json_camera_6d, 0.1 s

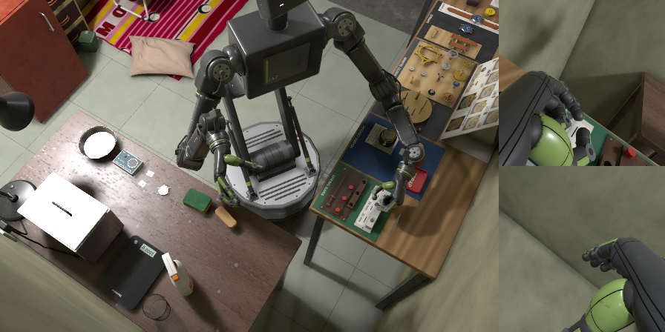R -2 50 1191, 83 52 -21, -56 73 -40, 96, tips 15 -12 123, 21 106 124, 4 106 125, -13 107 122, -28 104 102. L 430 129 1561, -85 42 32, -23 -83 50, 2, tips 17 -35 106, 18 -59 108, 7 -43 74, -10 -40 66, -21 -39 59. Base. Camera 2338, -3 -44 -90
{"right": {"position": [-0.002, 0.050, 1.191], "rotation": [0.055, -0.450, -0.891, -0.556, 0.728, -0.401], "gripper": 0.096, "thumb": [0.015, -0.012, 0.123], "index": [0.021, 0.106, 0.124], "middle": [0.004, 0.106, 0.125], "ring": [-0.013, 0.107, 0.122], "little": [-0.028, 0.104, 0.102]}, "left": {"position": [0.430, 0.129, 1.561], "rotation": [-0.475, -0.356, -0.805, -0.226, -0.834, 0.503], "gripper": 0.002, "thumb": [0.017, -0.035, 0.106], "index": [0.018, -0.059, 0.108], "middle": [0.007, -0.043, 0.074], "ring": [-0.010, -0.040, 0.066], "little": [-0.021, -0.039, 0.059]}, "base": [0.000, 0.000, 0.000]}

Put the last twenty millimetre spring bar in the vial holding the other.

{"right": {"position": [-0.002, 0.051, 1.191], "rotation": [0.055, -0.450, -0.891, -0.556, 0.727, -0.402], "gripper": 0.096, "thumb": [0.015, -0.012, 0.123], "index": [0.021, 0.106, 0.124], "middle": [0.004, 0.106, 0.125], "ring": [-0.013, 0.107, 0.122], "little": [-0.028, 0.104, 0.102]}, "left": {"position": [0.414, 0.124, 1.566], "rotation": [-0.595, -0.368, -0.714, -0.142, -0.827, 0.544], "gripper": 0.000, "thumb": [0.018, -0.037, 0.104], "index": [0.019, -0.056, 0.106], "middle": [0.007, -0.043, 0.072], "ring": [-0.010, -0.040, 0.064], "little": [-0.021, -0.040, 0.058]}, "base": [0.000, 0.000, 0.000]}
